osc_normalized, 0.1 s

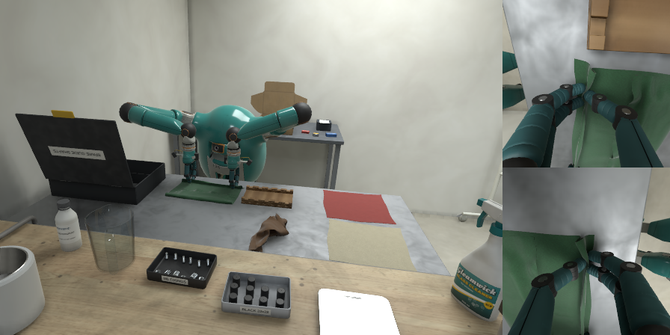R 389 -105 17, 0 0 -100, -100 0 0, 0, tips 0 -9 145, 12 10 146, -12 7 147. L 406 107 17, 1 0 -100, 100 1 1, 0, tips 0 5 146, 12 -9 147, -12 -10 146. Base. Camera 1723 395 621, -92 -15 -36, -17 99 3

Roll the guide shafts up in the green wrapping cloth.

[0.000, 0.000, 0.000, 0.000, 0.000, 0.000, 1.00, 0.000, 0.011, 0.001, 0.000, -0.010, 0.001, 0.000, -0.007, 0.001, 0.003, 0.000, 0.000, 0.000, 0.000, 0.000, 1.00, 0.000, 0.000, 0.000, 0.000, 0.009, 0.001, 0.000, 0.010, 0.001, 0.000, 0.000, 0.000]
